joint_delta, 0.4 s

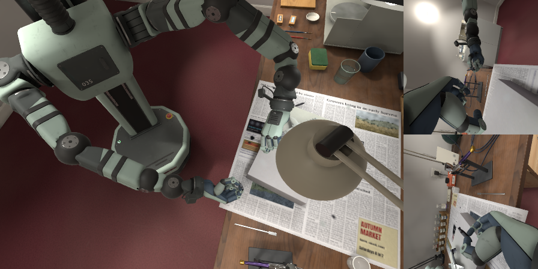R joints 80 -10 69 37 -6 -12 57, 653 236 878, 11 96 24, 64 12 -76, 0, tips 14 28 90, 16 44 92, 6 38 53, -8 36 47. L joints 125 32 -23 68 -63 -20 -71, 607 374 897, 49 -3 -87, -38 89 -24, 24, tips 13 -14 91, 14 -64 92, 5 -37 62, -8 -34 56. Torso joints 620. Camera 744 114 1522, -41 14 -90, 48 87 -9

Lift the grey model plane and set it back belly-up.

R500500500500500500500499t501504498i501495497m500500500r500500500 L574530422595615593595501t500500500i500500500m500500500r500500500
